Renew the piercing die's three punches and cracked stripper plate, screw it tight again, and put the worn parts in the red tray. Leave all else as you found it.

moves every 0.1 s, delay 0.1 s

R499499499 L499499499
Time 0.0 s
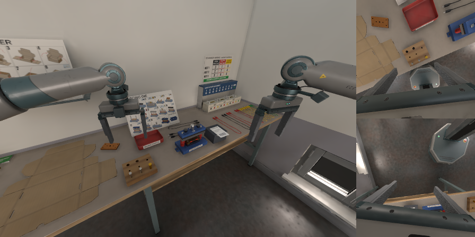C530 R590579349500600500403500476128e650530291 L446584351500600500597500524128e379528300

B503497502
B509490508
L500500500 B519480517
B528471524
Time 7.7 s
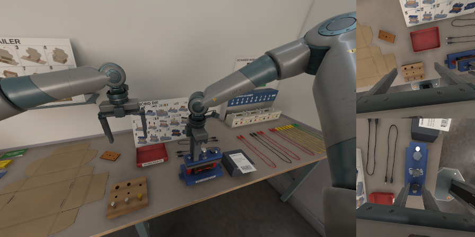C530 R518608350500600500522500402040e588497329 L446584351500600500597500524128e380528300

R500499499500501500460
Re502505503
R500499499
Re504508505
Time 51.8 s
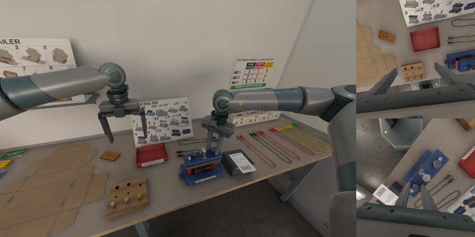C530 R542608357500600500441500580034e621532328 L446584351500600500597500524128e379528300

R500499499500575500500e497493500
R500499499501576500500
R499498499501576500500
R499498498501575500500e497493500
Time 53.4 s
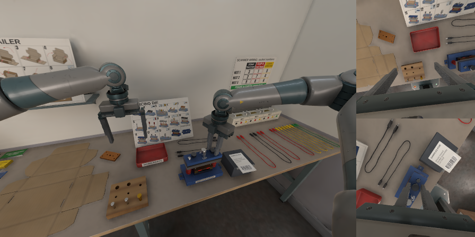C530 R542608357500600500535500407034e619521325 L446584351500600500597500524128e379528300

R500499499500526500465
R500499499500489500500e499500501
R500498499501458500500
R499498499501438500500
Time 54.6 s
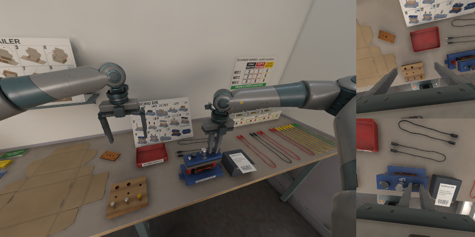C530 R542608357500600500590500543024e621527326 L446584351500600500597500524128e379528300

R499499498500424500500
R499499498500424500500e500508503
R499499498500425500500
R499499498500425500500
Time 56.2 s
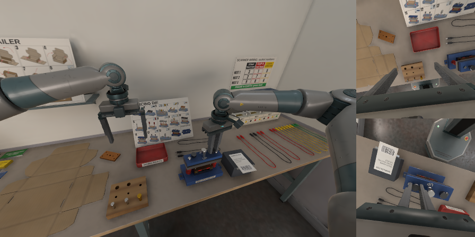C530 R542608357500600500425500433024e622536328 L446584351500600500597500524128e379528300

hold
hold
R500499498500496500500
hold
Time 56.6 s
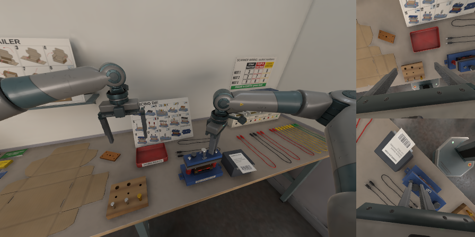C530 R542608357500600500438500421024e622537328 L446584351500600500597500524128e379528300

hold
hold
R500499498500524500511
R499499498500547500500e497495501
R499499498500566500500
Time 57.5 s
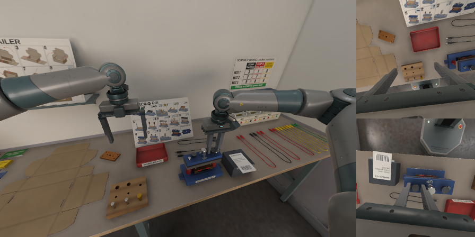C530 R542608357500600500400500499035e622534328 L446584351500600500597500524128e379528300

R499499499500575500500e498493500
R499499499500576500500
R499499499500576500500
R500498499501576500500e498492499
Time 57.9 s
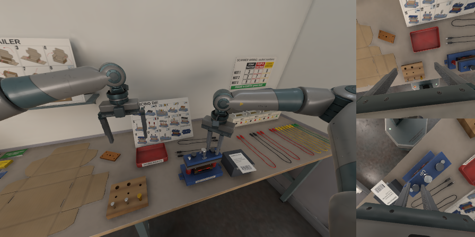C530 R542608357500600500432500573035e621532328 L446584351500600500597500524128e379528300

R500499498501575500500
R499498498501575500500
R499499498500575500500e497492500
R499499499500576500500
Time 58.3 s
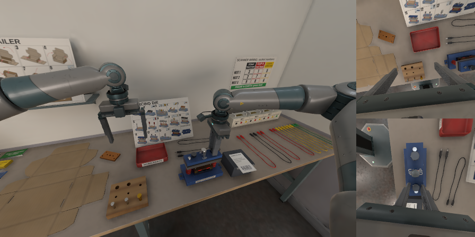C530 R542607357500600500509500600035e621530327 L446584351500600500597500524128e379528300

R500499499500576500500e496491500
R500499499500576500500
R500499499501575500500e497491499
R500499499501575500500
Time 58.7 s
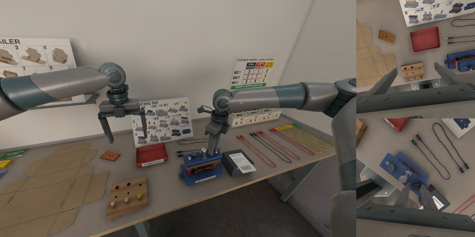C530 R542608357500600500580500560035e620527327 L446584351500600500597500524128e379528300

R499498499501575500500e497490499
R499498499500576500500
R499499499500576500500e496490500
R500499499500576500500
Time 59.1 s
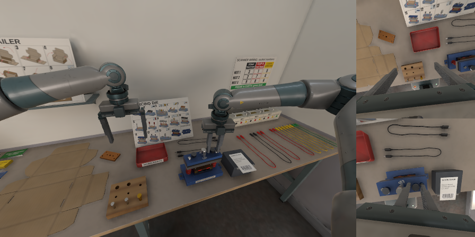C530 R542608357500600500598500481035e620524326 L446584351500600500597500524128e379528300

R499499499500575500500e495489499
R499499498500575500500
R499498499500571500500
R500499499500552500500
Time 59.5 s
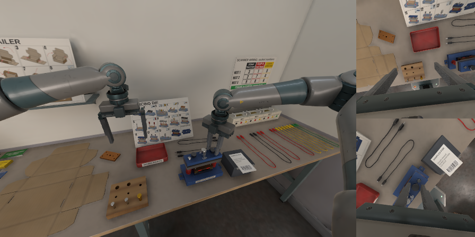C530 R542607357500600500552500415035e619521325 L446584351500600500597500524128e379528300

R500499499500526500465
R500499499500489500500e498500502
R500499498500459500500
R500499498501438500500
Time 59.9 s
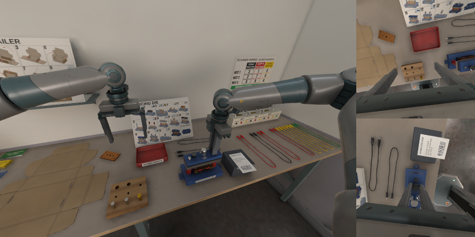C530 R542608357500600500538500407024e619521325 L446584351500600500597500524128e379528300

R500499498501429500500e501510503
R500499498501425500500
R499499498500425500500
R499499498500425500500e501511504
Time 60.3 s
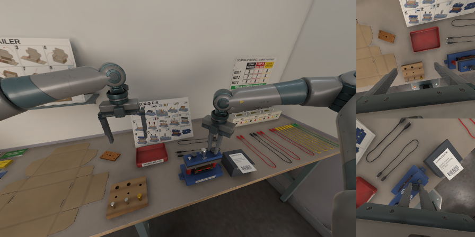C530 R542607357500600500588500453024e620524326 L446584351500600500597500524128e379528300

R499499498500425500500
R499499498500424500500e501508503
R499499498500424500500
R499499498500424500500
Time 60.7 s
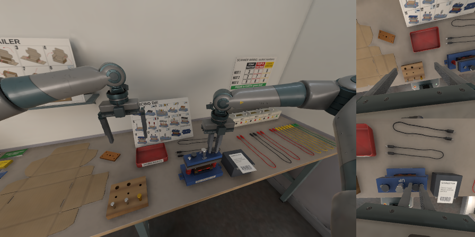C530 R542608357500600500594500534024e620527326 L446584351500600500597500524128e379528300

R499499498500424500500e501508502
R499499498500424500500
R499499498500425500500
R499499498500425500500e500508503
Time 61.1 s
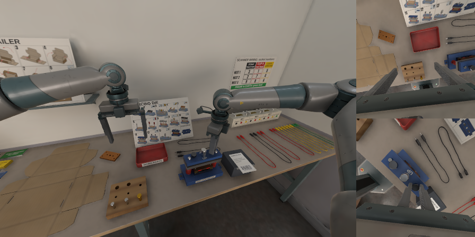C530 R542607357500600501538499593024e621529327 L446584351500600500597500524128e379528300

R499499498499425500500
R499499498499424500500
R499499498500424500500e498507503
R499499498500424500500
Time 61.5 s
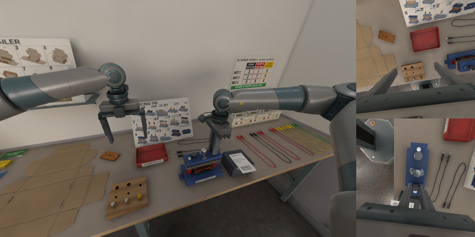C530 R542608357500600500457500590024e622532327 L446584351500600500597500524128e379528300

R499499498500424500500
R499499498500424500500e498507503
R499499498500425499500
R499499498500425499500
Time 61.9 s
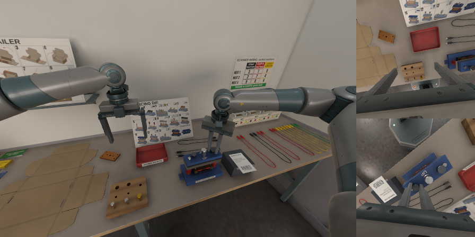C530 R542607357500600501402500518024e622534327 L446584351500600500597500524128e379528300

R499499498500425499500e498505503
R499499498500424499500
R499499498500428499500
R500499498500447499500
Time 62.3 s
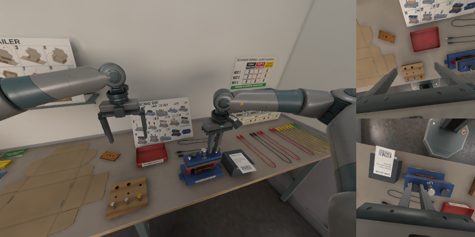C530 R542607357500600500414500448024e622536328 L446584351500600500597500524128e379528300

hold
hold
hold
hold
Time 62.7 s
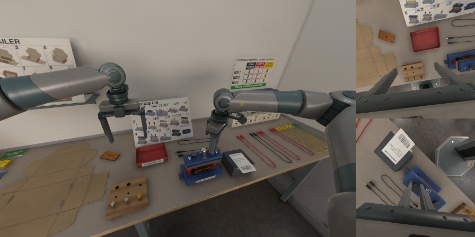C530 R542607357500600500438500422024e622537328 L446584351500600500597500524128e379528300

hold
R500499498500522500511e497496501
R500499498500545500500
R499498498500563500500
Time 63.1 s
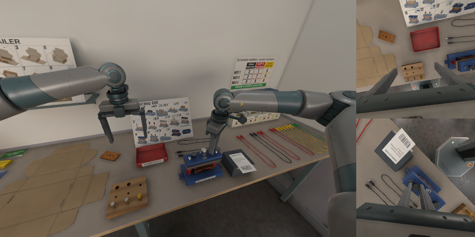C530 R542607357500600500430500428035e622536328 L446584351500600500597500524128e379528300

R499499499500569500500e496493501
R499499499500571500500
R499499499500572500500
R500498499500573500500e497493500
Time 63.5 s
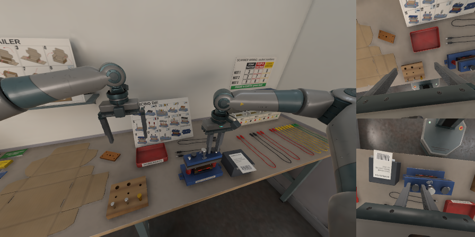C530 R542607357500600500400500495035e622535328 L446584351500600500597500524128e379528300

R499498499500573500500
R500499499500573500500
R499499499500572500500e498493500
R500499499500572500500
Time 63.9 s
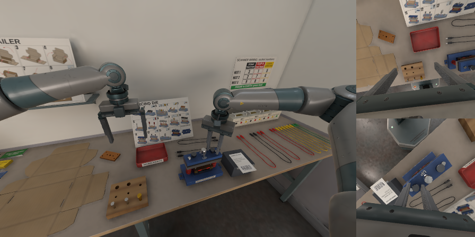C530 R542607357500600500427500569035e622532327 L446584351500600500597500524128e379528300

R499499499500572500500
R499499498500572500500e497493500
R499499498500572500500
R500499499501573500500
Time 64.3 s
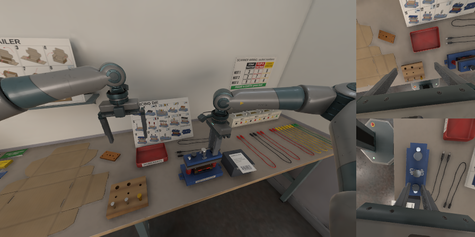C530 R542607357500600500498500600035e621530327 L446584351500600500597500524128e379528300

R500499499501573500500e497492500
R500499499500573500500
R499498499500572500500e496490500
R499499498500572500500
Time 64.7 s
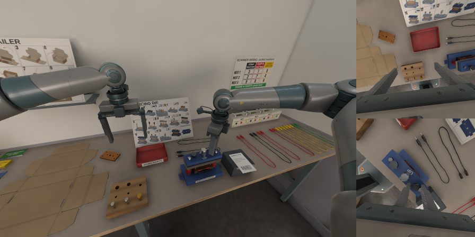C530 R542607357500600500571500570035e621528327 L446584351500600500597500524128e379528300

R499499499500572500500e495491500
R500499499501572500500
R500499499501572500500
R500498498500572500500e496490499
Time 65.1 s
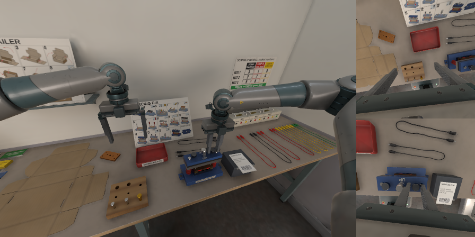C530 R542607357500600500600500498035e620525326 L446584351500600500597500524128e379528300

R500498499500573500500
R499498499500573500500
R499499499500569500500e494490500
R499499499500550500500
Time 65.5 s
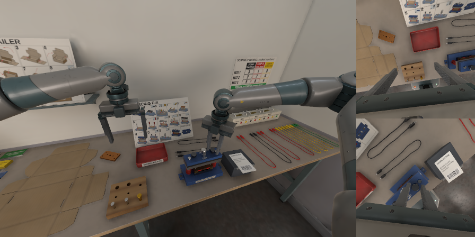C530 R542607357500600500568500427035e619522325 L446584351500600500597500524128e379528300

R500499499500525500465
R500499499500489500500
R500499498500460500500
R500499498500440500500e501509503
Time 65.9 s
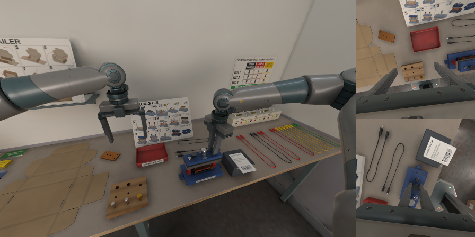C530 R542607357500600500550500414024e619522325 L446584351500600500597500524128e380528300

R500499498500432500500
R500499498500429500500
R500499498500428500500e501509503
R500499499500427500500
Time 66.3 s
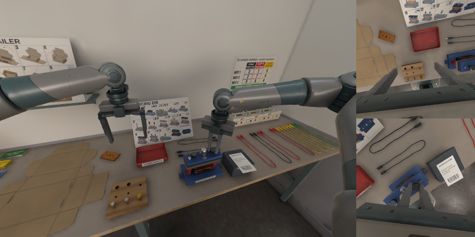C530 R542607357500600500598500479024e620524326 L446584351500600500597500524128e380528300

R500499499500427500500
R499499499500427500500e500509504
R499499498500427500500
R499499498500427500500
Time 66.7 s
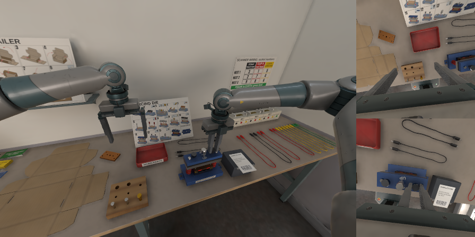C530 R542607357500600500588500548024e620527327 L446584351500600500597500524128e379528300

R499499498500428500500e501507502
R499499498500428500500
R499499498500428500500
R499499498500427500500e501507502
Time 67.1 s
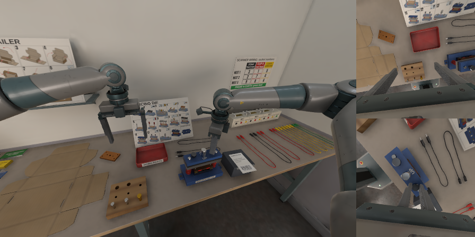C530 R542607357500600500527500596024e621530327 L446584351500600500597500524128e379528300

R499499498500427500500
R499499498500427500500
R499499498500427500500e499508503
R499499498500427500500
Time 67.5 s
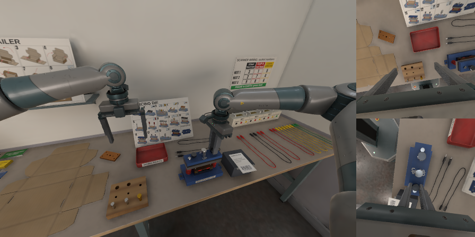C530 R542607357500600501449499586024e622532327 L446584351500600500597500524128e379528300

R499499498500427500500e497505503
R499499498500428499500
R499499498500428499500
R499499498500427499500e497507504
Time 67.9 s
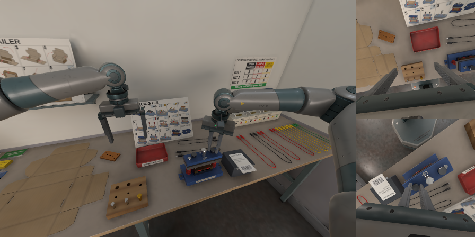C530 R542607357500600501403500523024e622534327 L446584351500600500597500524128e379528300

R499499498500427499500
R499499498499427500500e498505503
R500498498499431500500
R500497498499450500500
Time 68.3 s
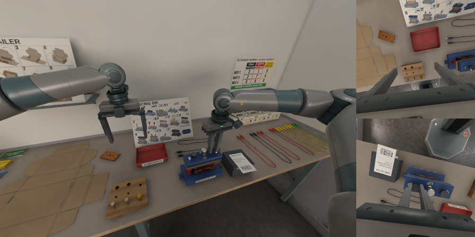C530 R542607357500600500416500446024e622536328 L446584351500600500597500524128e379528300

R500496498500472500500
hold
hold
hold
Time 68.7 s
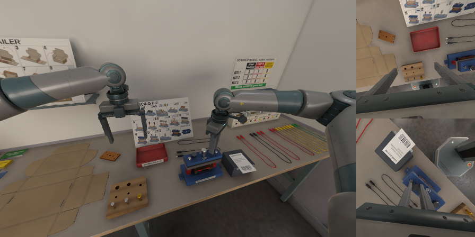C530 R542607357499600500439500421024e622537328 L446584351500600500597500524128e379528300

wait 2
R500499498
R499500498500500499512
hold
R499500498
